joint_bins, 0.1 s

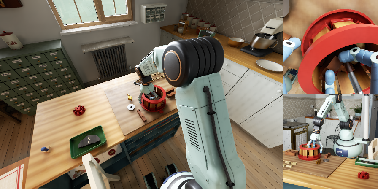R joints -1 28 94 -13 50 89, 509 -29 88, 0 -17 -99, 18 -97 16, 63, tips 0 -69 147, 23 11 132, -22 10 132. Torso joints 237. Base. Camera 50 184 664, 64 -22 -73, -33 -94 0

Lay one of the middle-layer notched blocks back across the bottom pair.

129 129 127 131 129 125 86 128 128 128 128 128 128 128 128 128 128 128 128 128
